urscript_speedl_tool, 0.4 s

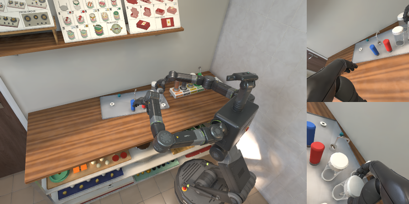R 110 1092 1363, 0 100 0, -78 0 63, 55, tips 15 9 125, 24 77 126, 6 80 125, -10 40 66, -21 39 59. L -34 955 963, 0 100 0, 70 0 -71, 96, tips 15 12 123, 21 -106 124, 4 -106 125, -13 -107 122, -28 -104 102. Base. Camera 2064, 3 68 74, 100 -4 0

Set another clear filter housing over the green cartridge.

speedl(in_tool([0.000, 0.000, 0.000, 0.00, 0.00, 0.00]), a=5) # right
rq_move(161) # right
set_thumb([0.004, 0.077, -0.013]) # right
set_index([-0.004, -0.028, -0.007]) # right
set_middle([0.000, -0.036, -0.008]) # right
set_ring([0.000, 0.000, -0.007]) # right
set_little([0.001, 0.000, -0.006]) # right
speedl(in_tool([0.000, 0.000, 0.000, 0.00, 0.00, 0.00]), a=5) # left
rq_move(0) # left
set_thumb([0.000, 0.000, 0.000]) # left
set_index([0.000, 0.000, 0.000]) # left
set_middle([0.000, 0.000, 0.000]) # left
set_ring([0.000, 0.000, 0.000]) # left
set_little([0.000, 0.000, 0.000]) # left
set_base([0.000, 0.000, 0.000])
